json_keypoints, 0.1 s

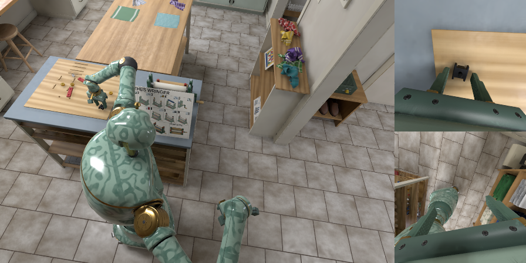R 341 -331 273, 0 0 -100, 0 -100 0, 110. L -55 642 37, 0 -1 -100, -76 65 -1, 48. Base. Camera 90 -420 1219, 27 47 -84, 92 -37 9
{"right": {"points": [340.6, -330.8, 392.8, 341.2, -266.3, 272.5, 341.2, -396.3, 273.0]}, "left": {"points": [-55.3, 643.1, 157.0, -81.4, 664.2, 36.8, -29.5, 619.6, 37.2]}, "base": [0.0, 0.0, 0.000]}

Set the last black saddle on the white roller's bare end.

{"right": {"points": [340.8, -330.9, 392.7, 341.3, -266.4, 272.4, 341.3, -396.4, 273.0]}, "left": {"points": [-55.6, 642.4, 150.7, -81.7, 663.4, 30.6, -29.9, 618.9, 30.9]}, "base": [0.2, -0.1, 0.000]}
